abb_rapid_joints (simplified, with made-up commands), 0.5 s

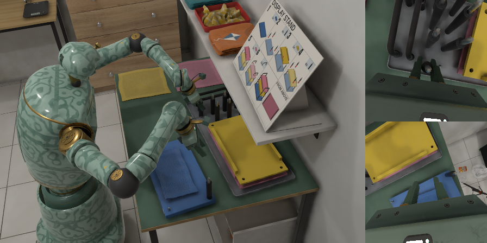R joints 134 64 -94 113 -129 106 -156, 585 -324 196, 42 -6 -91, -15 -99 0, 38. L joints 123 15 -109 84 102 -83 103, 679 60 66, 43 5 -90, 10 -100 -1, 21. Torso joints 125. Base. Camera 364 -1288 1237, 12 73 -67, 97 -22 -7
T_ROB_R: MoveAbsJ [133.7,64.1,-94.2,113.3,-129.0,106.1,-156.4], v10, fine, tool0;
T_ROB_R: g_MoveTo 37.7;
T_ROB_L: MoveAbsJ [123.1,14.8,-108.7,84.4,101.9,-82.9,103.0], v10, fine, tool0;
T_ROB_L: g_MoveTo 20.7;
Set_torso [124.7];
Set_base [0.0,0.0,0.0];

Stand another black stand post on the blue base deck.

T_ROB_L: MoveAbsJ [125.5,15.2,-107.6,85.3,104.8,-84.9,102.8], v50, fine, tool0;
T_ROB_L: g_MoveTo 0.5;
Set_base [-0.1,-0.1,0.0];
